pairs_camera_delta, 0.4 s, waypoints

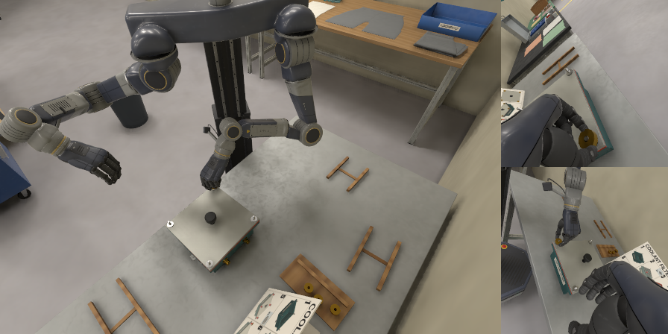R -436 20 794, 5 65 76, 100 0 -6, 40, tips 15 19 124, 21 74 126, 4 74 125, -13 75 122, -28 76 109. L -141 66 993, 6 65 76, 66 -60 46, 9, tips 16 -31 124, 15 -67 125, 7 -44 64, -10 -41 58, -21 -41 52. Base. Camera 916, -5 -65 -76

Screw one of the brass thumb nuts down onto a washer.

R: position x=+0 y=+0 z=+0 grip=+1 thumb thumb_x=+0 thumb_y=+0 thumb_z=+0 index index_x=+0 index_y=-1 index_z=+0 middle middle_x=+0 middle_y=+0 middle_z=+0 ring ring_x=+0 ring_y=+0 ring_z=+0 little little_x=+0 little_y=+0 little_z=+0 | L: position x=+0 y=+0 z=-1 rotation rx=+0.2 ry=+2.0 rz=+2.3 grip=-9 thumb thumb_x=+4 thumb_y=-40 thumb_z=-21 index index_x=+9 index_y=+43 index_z=-24 middle middle_x=+0 middle_y=-1 middle_z=-2 ring ring_x=-1 ring_y=-3 ring_z=-2 little little_x=+0 little_y=+0 little_z=+0 | base forward=+0 left=+0 turn_left=+0.0
